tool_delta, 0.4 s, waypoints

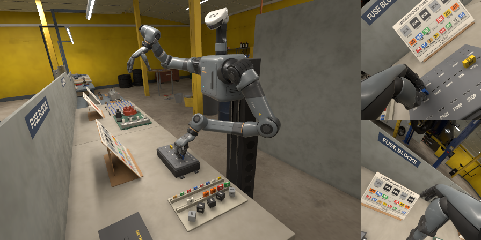R -250 78 1165, 0 100 0, -96 0 -28, 96, tips 17 -13 122, 29 106 123, 6 107 125, -18 107 121. L -28 543 932, -6 100 -2, 88 6 46, 2, tips 17 -37 122, 24 -56 125, 6 -56 124, -14 -43 56. Base. Camera 626, -2 33 94, 100 6 0

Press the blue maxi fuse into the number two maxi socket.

R500502501500500500500 L500501518499500500498t508456472i498525487m500524485r500500500 B500500500
